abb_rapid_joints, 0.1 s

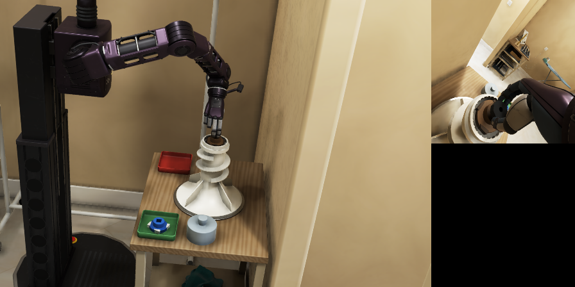R joints 114 -3 -142 82 -66 81 -23, 502 -63 282, 0 0 -100, -3 -100 0, 29, tips 12 19 104, 20 60 105, 5 60 104, -8 33 55, -18 33 50. Torso joints 726. Base. Camera 472 -1764 1208, 2 87 -50, 99 4 10
MoveAbsJ [114.2,-3.3,-142.0,82.3,-65.9,80.8,-23.2], vmax, fine, tool0;
g_MoveTo 28.7;
Set_thumb [12.0,18.5,103.9];
Set_index [19.6,59.9,104.7];
Set_middle [4.9,59.6,104.5];
Set_ring [-8.1,33.3,55.1];
Set_little [-17.9,32.9,49.8];
Set_torso [726.0];
Set_base [0.0,0.0,0.0];

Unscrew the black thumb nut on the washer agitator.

MoveAbsJ [114.1,-3.3,-142.1,82.1,-65.7,81.0,-23.4], vmax, fine, tool0;
g_MoveTo 11.3;
Set_thumb [15.0,40.5,97.9];
Set_index [18.6,49.9,102.8];
Set_middle [5.0,50.0,101.4];
Set_ring [-8.1,33.3,52.1];
Set_little [-17.0,33.3,47.3];
